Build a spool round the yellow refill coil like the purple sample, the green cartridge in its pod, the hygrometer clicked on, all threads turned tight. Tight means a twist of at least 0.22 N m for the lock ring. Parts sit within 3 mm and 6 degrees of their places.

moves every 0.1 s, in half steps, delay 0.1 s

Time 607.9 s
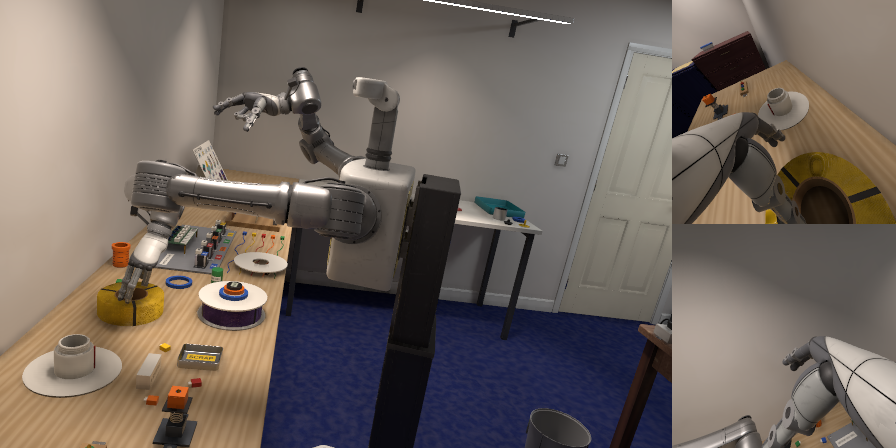C516 R431540622443557441420477556104t509490633i526612635m507613635r489543572e495563709 L385655565477597510495488599103t509510633i526388635m506387635r489457572e417570512

L486488493486502513500e503480539
L489488494490502511500e502486532
L493492494493500508500
hold
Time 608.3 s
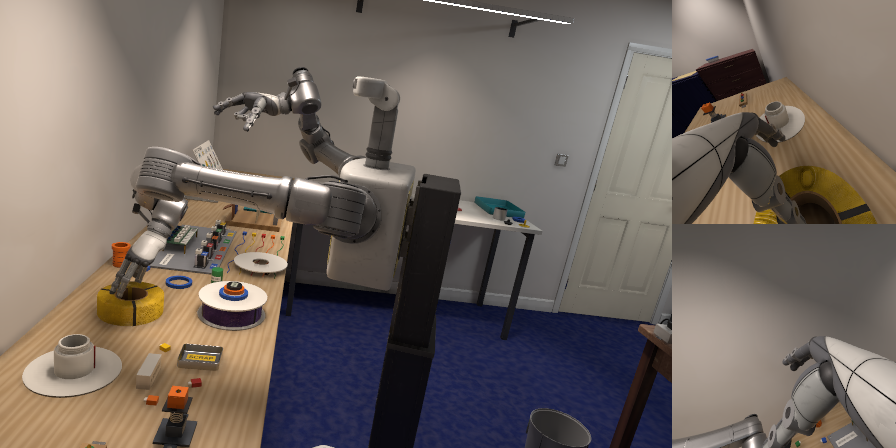C516 R431539622443557441420477556104t509490633i526612635m507613635r489543572e495563709 L380652564466594499497499600103t509510633i526388635m506387635r489457572e417565519

L501498497
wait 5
L503498496
hold
L503496496
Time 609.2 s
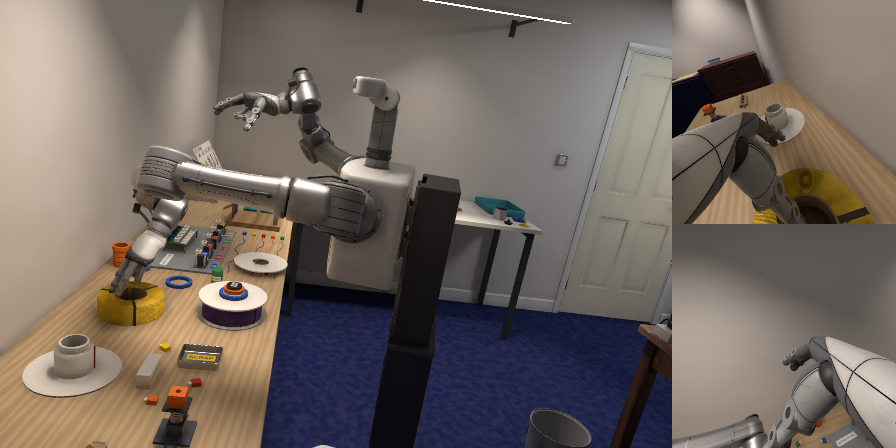C516 R431540622443557441420477555104t509490633i526612635m507613635r489543572e495563709 L380651564466594499496500600103t509510633i526388635m506387635r489457572e418565520

hold
hold
L492500502500504500500t501496501i500503501m500502500
L480500505500506500500t501493501i500506501m500506500
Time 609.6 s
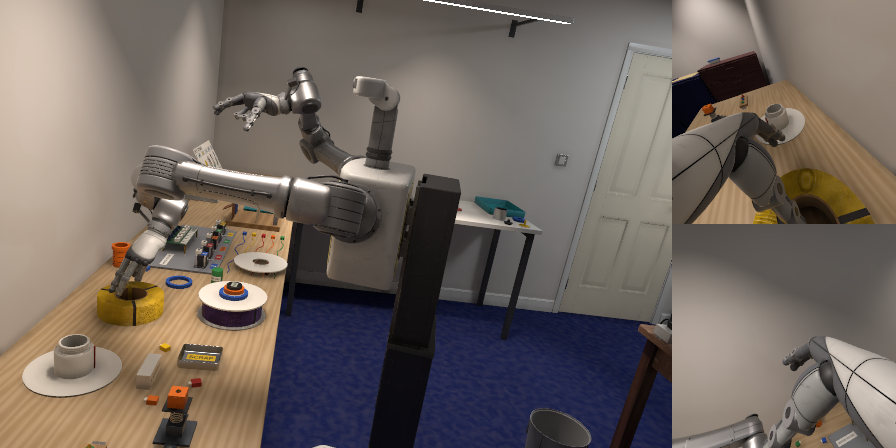C516 R431540622443557441420477555104t509490633i526612635m507613635r489543572e495563709 L380651564466594499497500600103t509510633i526388635m506387635r489457572e418564520

L467500509500510500500t502490500i500509500m500509500
L460500510500516500500t502490500i500510500m500510500
L469510505502520499500t502490500i500509499m500510500
L486522498503522501500t501495500i500510500m500511500
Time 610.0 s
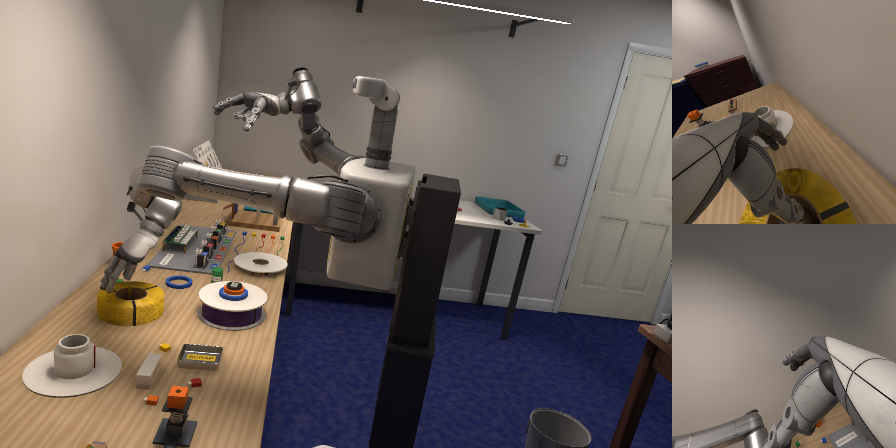C516 R431540622443557441420477556104t509490633i526612635m507613635r489543572e495563709 L372652566467594502506500600083t511498634i526399636m506398635r489457572e418565522

L508534489501522502500t501496500i500504500m500505500
L523536483501518502500t500500499m501500500
L525532484500512500500t500489500i500505500m500504500r500500498
L521522488500508500500t500499500i500501500m500502500r500500499
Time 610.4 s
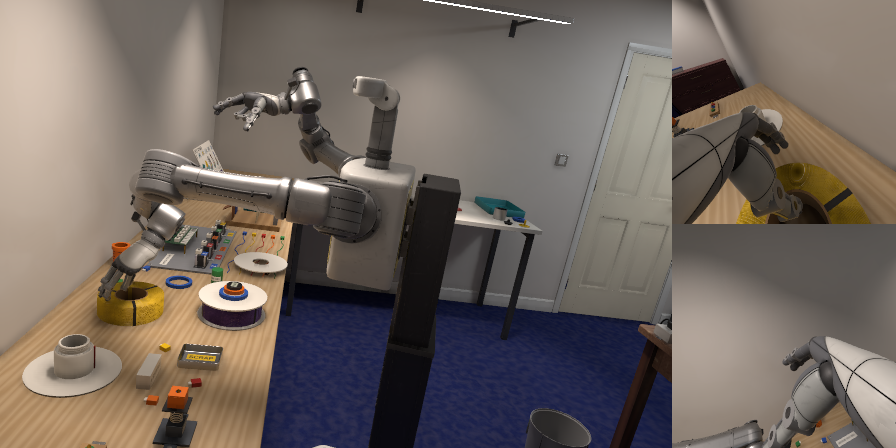C516 R431539622443557441420477555104t509490633i526612635m507613635r489543572e495563709 L374659564467594507520500598072t511493633i526405636m507404635r489457572e417566519

L511510495t500494501i500502500m500503500
Lt500503500i500499500r500500501
hold
hold
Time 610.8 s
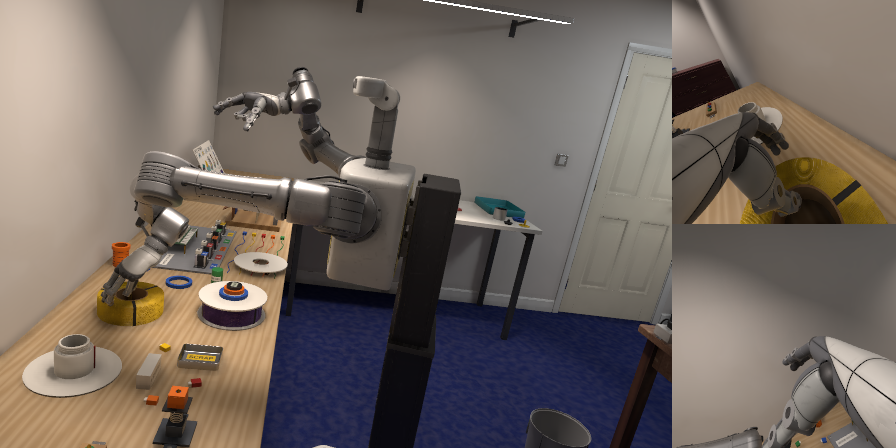C516 R431540622443557441420477555104t509490633i526612635m507613635r489543572e495563709 L376661564467594508523500597065t512489634i526408636m507408635r489457571e417568517

L503506496
L502516495
L502526495
L501530497
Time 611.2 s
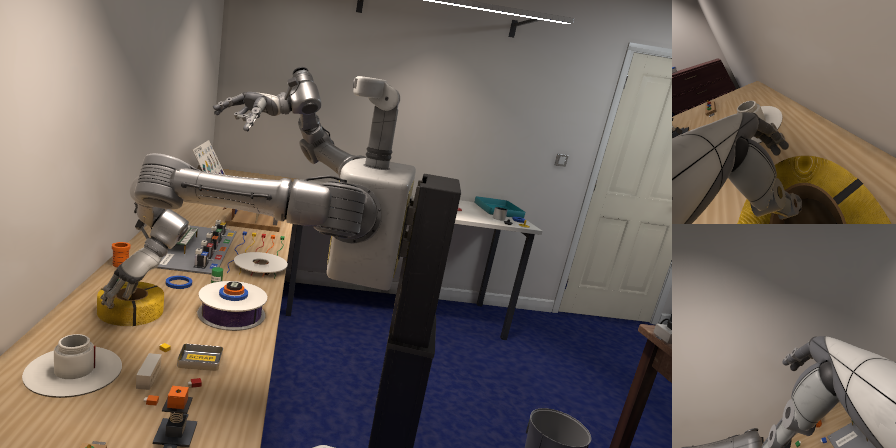C516 R431540622443557441420477555104t509490633i526612635m507613635r489543572e495563709 L376664563467594508523500597067t512491634i526408636m507408635r489457571e417569518

L501528497
L501520497t500498500i500501500m500502500
Lt501495500i500505500m500505500
Lt501491500i500508500m500508500
